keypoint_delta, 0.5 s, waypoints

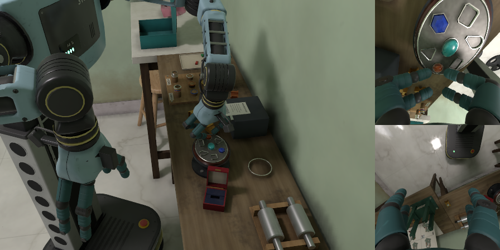R -159 454 357, 0 100 0, 32 0 95, 112, tips 19 -66 131, 19 66 131, -19 66 131, -19 -66 131. L 40 642 735, -13 97 21, -85 0 -53, 18, tips 19 17 110, 19 -17 110, -19 -16 108, -19 16 108. Base. Camera 717, -1 64 77, 100 1 0

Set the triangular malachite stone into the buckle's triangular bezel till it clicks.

R500500500500500500500500500 L502477528497499494503500501t500502499i500498499m500496501r500503501 B500500500
